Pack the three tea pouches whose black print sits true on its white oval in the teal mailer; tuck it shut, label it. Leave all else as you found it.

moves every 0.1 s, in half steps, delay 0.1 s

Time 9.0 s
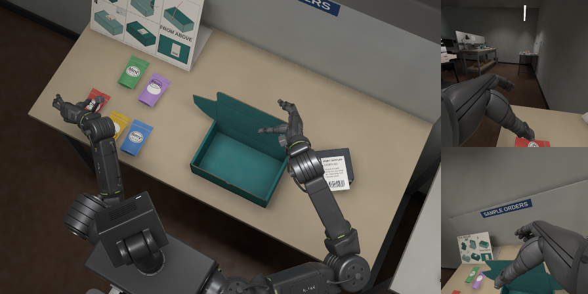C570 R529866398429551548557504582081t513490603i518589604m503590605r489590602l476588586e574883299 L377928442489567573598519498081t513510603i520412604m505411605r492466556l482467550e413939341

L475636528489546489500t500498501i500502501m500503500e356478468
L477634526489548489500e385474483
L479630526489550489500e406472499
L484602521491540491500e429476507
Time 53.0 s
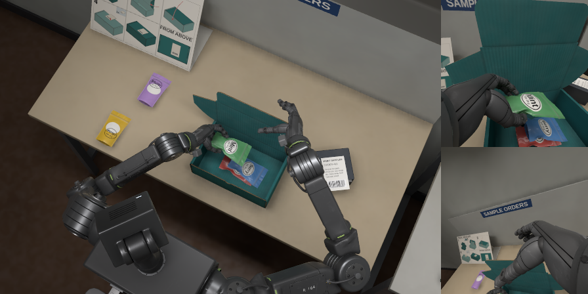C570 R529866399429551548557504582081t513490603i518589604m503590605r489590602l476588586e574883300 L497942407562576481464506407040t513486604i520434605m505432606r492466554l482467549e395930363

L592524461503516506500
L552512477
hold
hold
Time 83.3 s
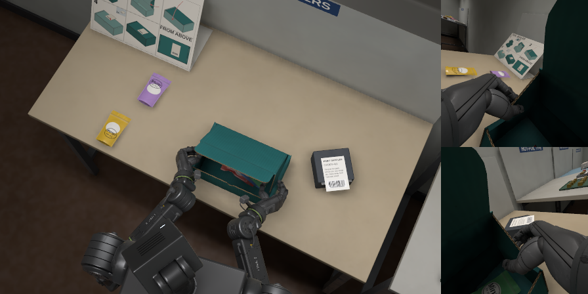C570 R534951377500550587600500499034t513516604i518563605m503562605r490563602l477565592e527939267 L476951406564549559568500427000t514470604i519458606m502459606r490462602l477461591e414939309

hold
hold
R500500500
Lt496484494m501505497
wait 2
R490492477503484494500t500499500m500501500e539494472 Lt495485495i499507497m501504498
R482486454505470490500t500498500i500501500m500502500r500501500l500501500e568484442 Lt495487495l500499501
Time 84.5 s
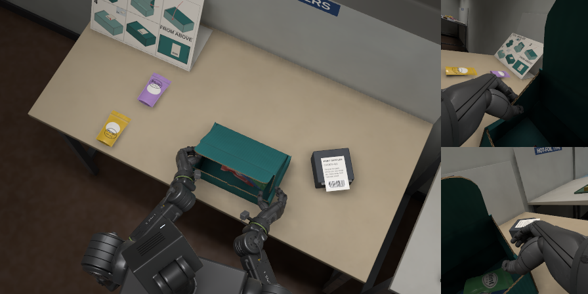C570 R531949370487548587598494518037t512515604i518564605m503565605r489564602l477566592e539936257 L476951406564550559568500427000t513470605i518457606m503459606r490462602l477460592e414939309

R539482490507452487500r500502500 Lt497490497
R545482494507452487500t500498500i500502500m500502500r500502500l500502500e626438486
R545482496508452485500
R542482500510452485500t500498500i500502500r500502500l500502499
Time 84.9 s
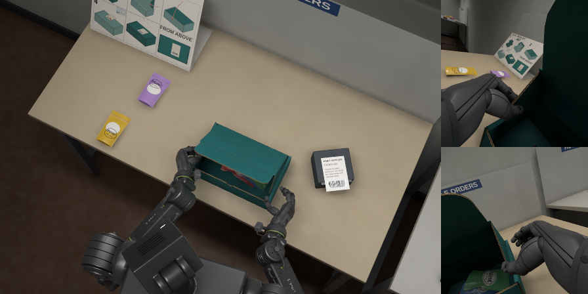C570 R536946367468546583589485543041t512513604i518566605m503567605r489567602l477568592e558928252 L476951406564550559568500427000t513470605i518457606m504459606r490462602l477461592e414939309

R536482504510452483500m500501500r500501500 Li500505498
R531484509512454483500r500501500l500501500
R525484514516454483500i500501500 Lt497490497
R518486520518456484500
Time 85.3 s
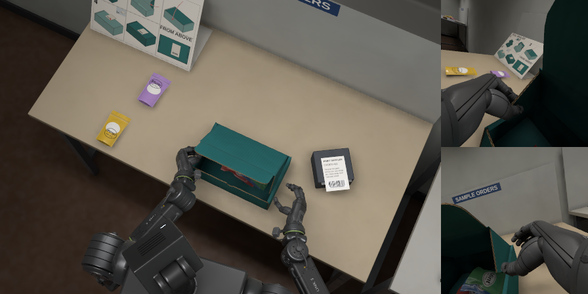C570 R542943368449546573570473566044t512511604i518568605m503568605r489568602l477570592e572919251 L477951406564550559568500427000t513471605i519458605m504459606r490462602l477461592e414939309

R510488523520456482500
R503490526522458482500
R501490528522460482500
R499490530524460482500
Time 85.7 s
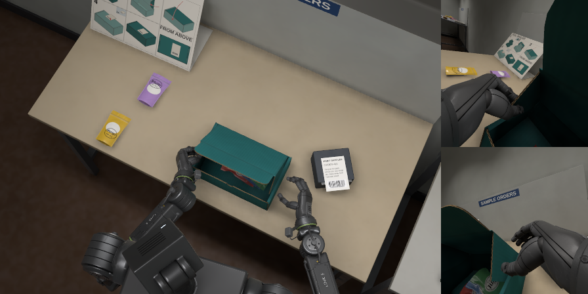C570 R543941372436543564549459577045t512511604i518568605m503568605r489569602l477570592e571920253 L477951406564550559568500427000t513471605i519458605m504459606r490462602l477461592e414939309

R497490532524460482500
R497490534524458482500
R497488534524458482500e485524573
R497488532524462484500e491516573
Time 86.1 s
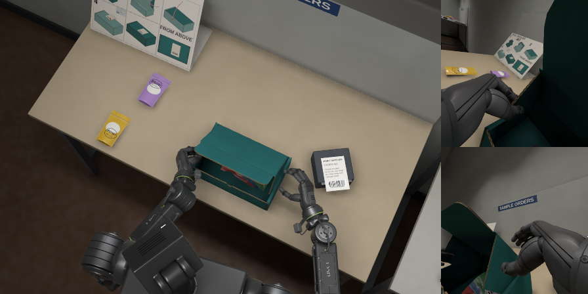C570 R543940377427543554526445579045t512511604i518568605m503568605r489569602l477570592e565927261 L477951406564550559568500427000t513471605i519458605m504459606r490462602l477461592e414939309

R496490522517472488500
hold
L500500498
hold
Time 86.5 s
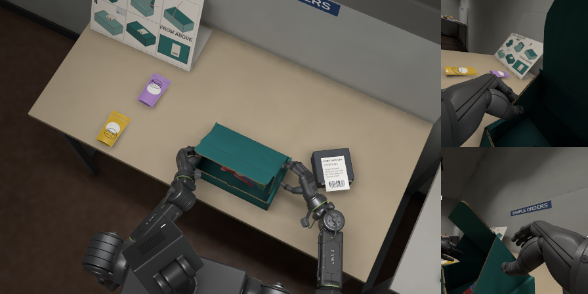C570 R543939380422543546511437577045t512511604i518568605m503568605r489569602l477570592e564929270 L477951407564550559568500427000t513471605i519458605m504459606r490462602l477461592e414939309

hold
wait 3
R499500492500504500500 Lt498485495i499506498m500504498r500502499
R495500485500506500500i500499500m500499500r500499500 Lt498483494i499507497
R481500490 Lt498484494
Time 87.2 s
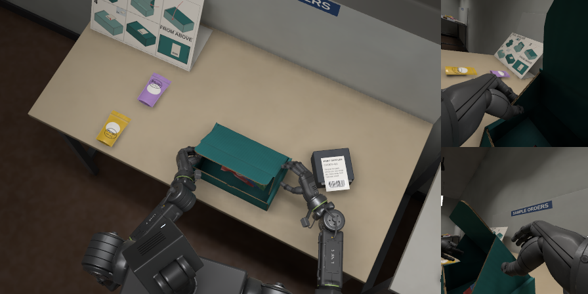C570 R543939380423543546511437577045t512511604i518568605m503568605r489569602l477570592e564929270 L477951406564550559568500427000t513471605i519458605m504459606r490462602l477461592e414939309

R468500503t500501500m500500501l500499500 Li498508497r501503499
R458500514m500499500 Lm500505497
R458500518t500503500i500497500m500497500r500497500l500498500
R462500518t501504500i500498500m500499500l500497500
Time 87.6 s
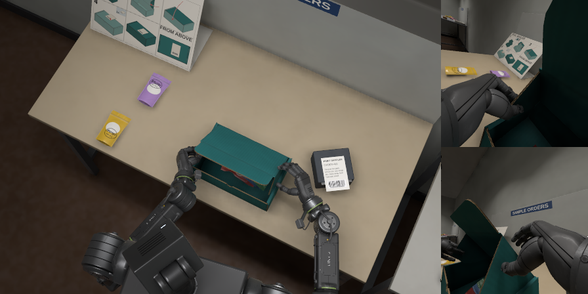C570 R540939379424543548512437576044t512511604i518567605m503568606r489568602l477569592e563929269 L477951406564550559568500426000t513470605i518457606m503459606r490462602l477461592e414939309

R464498517t501509499i500496499m500498499r500494500l500494500
R468496517t501514498i500494499m500497499
R472494517t501508500i500497500m500498500r500496500l500496500
R478492516t501505500i500497500m500497500r500496500l500497500
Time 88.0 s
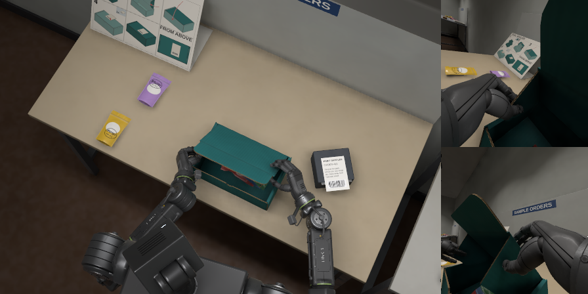C570 R533939383424543548512437577034t512518604i518563605m503564605r489562602l477564592e562930272 L477951406564550559568500426000t513470605i518457606m502459606r490463602l477461592e414939309

R483490514t501503500i500497500m500497500r500496500l500496500
R487490513t501504500i500497500m500497500r500496500l500496500
R489490511t501504499i500497500m500497500r500497500
R492494503t501505499r500498500l500498500
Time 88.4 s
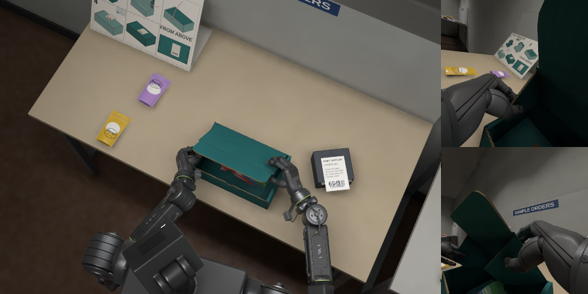C570 R531938385424543548512437577027t512521604i518560605m503561605r489558602l477560592e562930274 L477951407564550559568500427000t513470605i518457606m502459606r490463602l477461592e414939309

R492496497t501505499i500497500m500497500r500498500l500498500 Lt498489496i500507497m501503498
Rt501506500r500498500l500498500 Lt499496499i500502499m500501499r500501500
R496498496498502502500t502507499i500497499m500498500l500498500 Lt500501500i500499500m500499500r500499500l500499500
R498498498494502503500t502509498i500495499m500497499l500497500 Lt500501500m500498500r500498500l500498500
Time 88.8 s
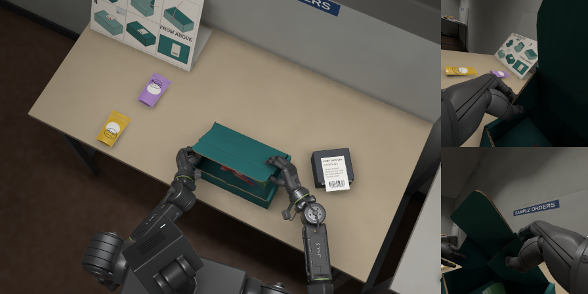C570 R530937386424543548512437576021t512524603i518557605m503558605r489555602l476557592e562930274 L477951407564550559568500427000t513470605i518457606m502459605r490463602l477461592e414939309

R498500498491500505500t502509498i500494499m500497500r500498499 Lt499501500i500497501m500498500r500497500l500497500
R498498500489500505500t502509498m500497500r500497499 Lt499502500i500496501m500497500r500497500l500497500
R498500500489500505500t501506498m500498500r500499500l501499500e512494503 Lt499505500i500492500m500493500r500493500l500493500
Rt500504499 Lt500510500i500485499m500487500r500485500l498485501
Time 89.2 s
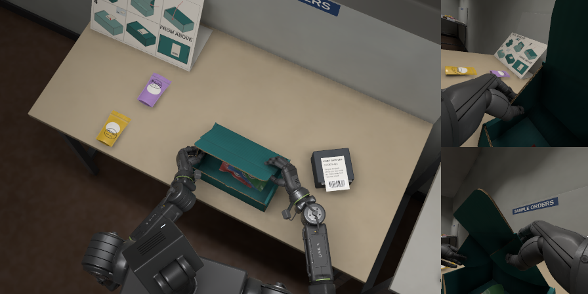C570 R530937386423543547514440579014t513528603i518554605m503555605r489553602l476554592e564929274 L477951406564550559568500426004t513472605i518454606m502457605r490461602l477458592e414939309

Ri500496499m500498499l500498500 Lt500514499i500480496m500484500r500481501l499484500
Ri500495499r500499500 Lt500510500m501486500r500486500l500485500
Rt500506499 Lt500504500i500494500m501492500r500491500
Rt500507498i499494499m500498500 Lt500499500i500501502r500494500l501494499
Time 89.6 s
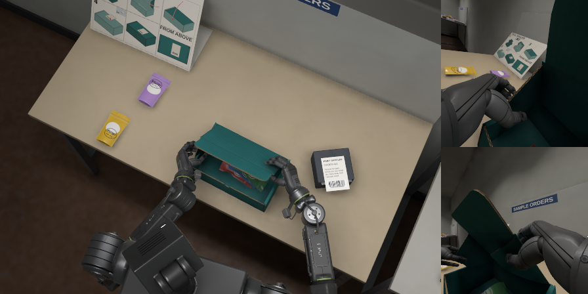C570 R530937386422543546515443581013t513528603i518554605m503554604r489553602l477553592e565929274 L477951406564550559568500426030t513483605i518438604m502443605r490444602l476443592e414939309

Rt500508498r500499500
Ri499493498m500496499l500499500
Rt500508498i500493498r500499500l500498500 Li500501500
Rm500496499r500498500 L498500502
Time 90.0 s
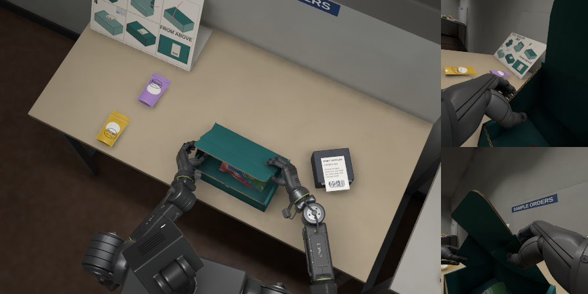C570 R530937386422543546515443581011t513530603i517553605m503553605r489553602l476552592e565929274 L477951406564550559568500426035t513484605i518436606m503437605r490437602l477435591e414939309

hold
Rt499506498i500493499l500499500 L498500502
Rr500498499
Rm500497499l500499500
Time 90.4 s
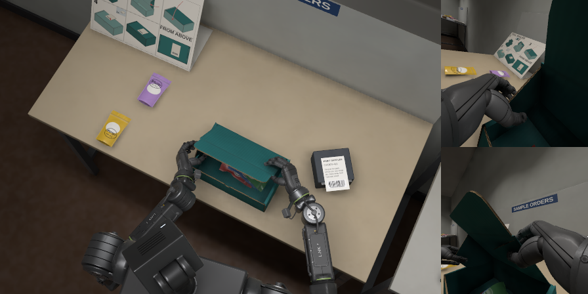C570 R530937386422544546515443581006t513533603i518551604m503551604r489551602l476550592e565929274 L477951407564550559568500426034t513484605i518437605m503437605r490437602l477435591e414939309

Rt499507498i499494498m500496500l501498500
hold
Rt500514494i499491496m500495498 L489496485498502504500t500501500
Rt501517493i499489496r500499500 L476490461493508507500
Rt501518492i500488496m501494497l500499500 L461482448489516513500i500499500m500499500r500499500l500499500
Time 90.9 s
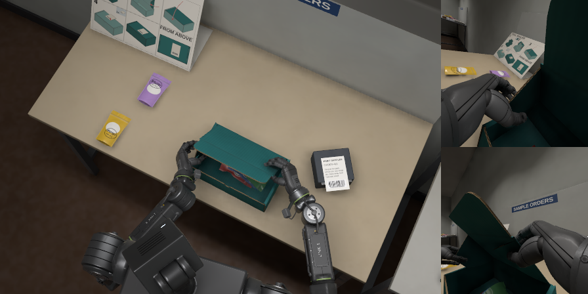C570 R530937386422543546515443581005t512532603i517549605m503550605r489550601l477548592e565929274 L477951407564550559568500426034t513484605i518437605m503437605r490437602l477435591e413939309

L451474449484522517500t500501500
R498500496502500498500r501498500 L450466473482528520500t500502500i500498500m500498500r500498500l500498500e400468538
R497504494504500496500m500494498 L453460509480532522500e402458581
R495508491509500495500t500511496i498492497m500496499r500499500 L458452540480536524500t500503500i500497500m500497500r500497500l500497500
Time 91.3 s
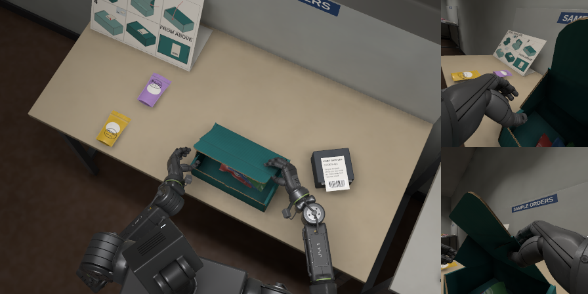C570 R530937386422543546515443580004t512533603i519549605m504550604r489549602l477547592e565929274 L470948399565559548560500420037t513485605i518436605m503436605r490436602l477434591e401936308

R493510489511500495500t500512495i498491497r500498499 L462448555478540524500i500498500
R493510489511500493500t500515494i499490496m500495498 L473440554480542522500t500504500i500496500m500496500r500496500l500496500
R493512489511500493500t501517492i500489495m500494497 L481436546482542518500l500498500
R493512489511498493500t501518492i500488495 L494432538486544517500t500504500i500496500m500496500r500496500l500496500
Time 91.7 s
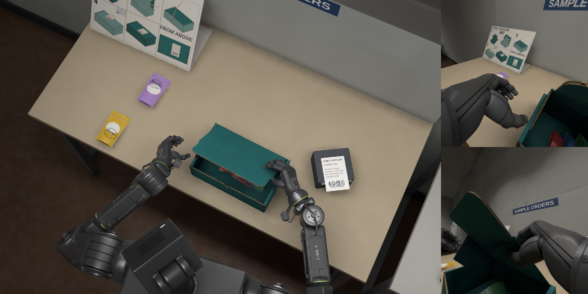C570 R529938384424543548514438577004t512533603i517549605m504550605r490549602l477547592e561931273 L464941406564572527542496409043t513488605i518433605m503433605r490432602l477430591e388927326

R493512489513498493500 L505428527488546515500t500504500i500496500m500496500r500496500l500496500
R493512489511498493500 L516426518491548513500t500504500i500496500m500496500r500496500l500496500
R493512489511498491500 L529428507495548512500t500505500i500495500m500495500r500495500l500497500
R495512491509498491500 L545436492499548508500t500505500i500496500m500496500r500496500l500499500
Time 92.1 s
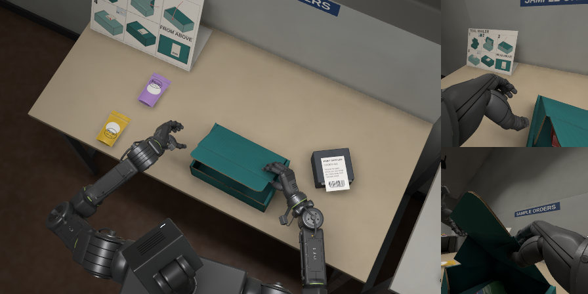C570 R528940383425543550511434574004t513533603i519549605m504549604r490549601l477547592e557932271 L463932410561579508522493403051t512492605i518428606m503429605r490428602l477426591e383917342

R495512491509496491500 L565446476505548507500t500506500i500494500m500494500r500494500l500496498
R495510491509496491500 L584458462512548503500
L601470450516546502500t500506500i500494500m500494500r500494500l499494497
L610478440520544500500t500505500m500495500l500497499
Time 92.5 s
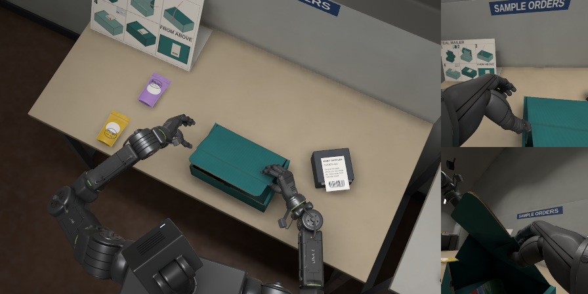C570 R527942382426544551506429570004t513533603i519549605m504549604r490548601l477547592e555933271 L473921408557582491492494400065t512499605i518421606m503422605r490421602l477421590e386912351

L617482433522542498500t500506500i500495500m500494500r500494500l500497499
L617486429522540498500t500505500i500496500m500495500r500495500l500498499
L620490423520536498500l500497498e574520519
L618494419520530498500
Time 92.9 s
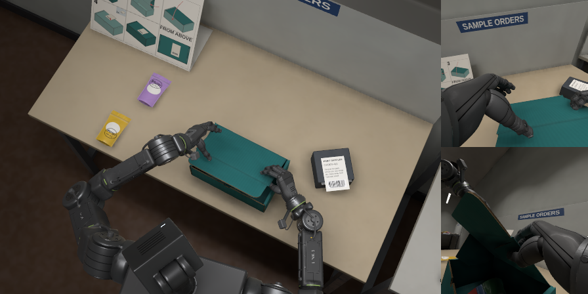C570 R527942382427544552505428569004t513533603i519549605m504549604r490548601l477547592e554934271 L489919399554583487471504404078t512506605i518415606m503416606r490415602l477417588e396916355

L617498415518526498500
L596498427516520498500
L559498454
L526498476
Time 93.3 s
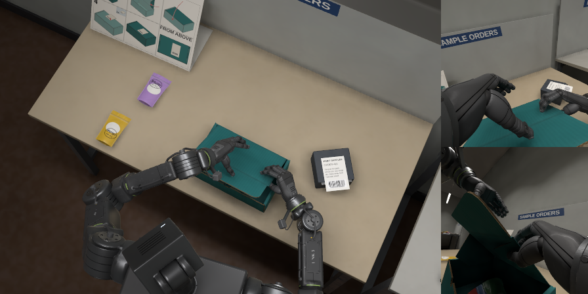C570 R527943382427544552505428569004t513533603i519549605m504549604r490548601l477547592e554934271 L510918385552584488455516412081t512508604i518415606m503413606r490413602l477415587e410919356

hold
hold
hold
L504508482500500504500
